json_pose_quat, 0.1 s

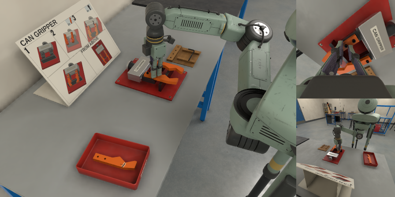R 656 -119 82, 0 1 -100, 92 -39 0, 14. Base. Camera 185 507 712, 44 -55 -71, -79 -62 -2
{"arm": {"position": [0.656, -0.119, 0.082], "rotation": [0.004, -0.834, -0.552, -0.001], "gripper": 0.014}, "base": [0.000, 0.000, 0.000]}

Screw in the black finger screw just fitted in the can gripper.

{"arm": {"position": [0.659, -0.120, 0.082], "rotation": [0.000, -0.659, -0.752, -0.002]}}
